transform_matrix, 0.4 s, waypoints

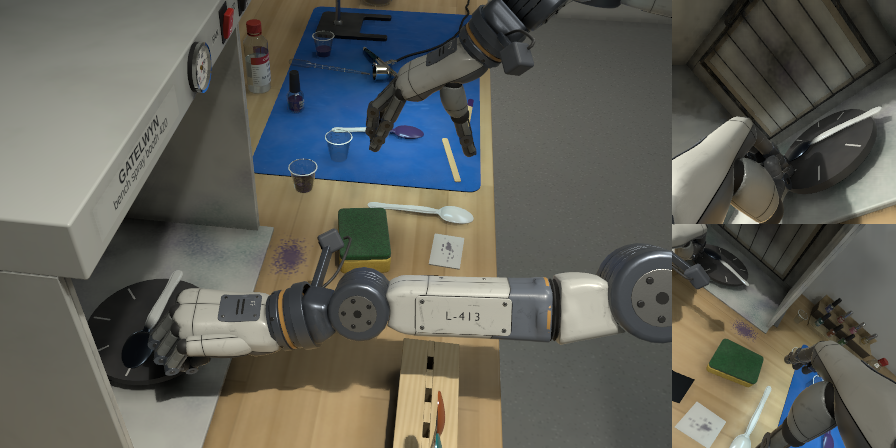R 530 -30 127, 0 0 -100, 100 0 0, 96, tips 15 -12 123, 21 106 124, 4 106 125, -13 107 122, -28 104 102. L 770 264 31, 57 9 -82, -81 -11 -58, 0, tips 22 -44 80, 17 -49 125, 6 -44 74, -10 -40 66, -22 -39 60. Camera 527 693 623, 12 -74 -66, -99 -15 -1
right matrix: 0.001 1.000 0.000 0.530 1.000 -0.001 0.000 -0.030 0.000 0.000 -1.000 0.127; gripper: 0.096; thumb: 0.015 -0.012 0.123; index: 0.021 0.106 0.124; middle: 0.004 0.106 0.125; ring: -0.013 0.107 0.122; little: -0.028 0.104 0.102
left matrix: 0.145 -0.810 0.569 0.770 -0.989 -0.114 0.090 0.264 -0.008 -0.576 -0.818 0.031; gripper: 0.000; thumb: 0.022 -0.044 0.080; index: 0.017 -0.049 0.125; middle: 0.006 -0.044 0.074; ring: -0.010 -0.040 0.066; little: -0.022 -0.039 0.060

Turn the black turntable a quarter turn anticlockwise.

right matrix: 0.001 1.000 0.000 0.531 1.000 -0.001 0.000 -0.030 0.000 0.000 -1.000 0.127
left matrix: 0.145 -0.810 0.569 0.767 -0.989 -0.114 0.090 0.258 -0.008 -0.576 -0.817 0.029; index: 0.017 -0.048 0.125; middle: 0.006 -0.043 0.074; little: -0.022 -0.038 0.060
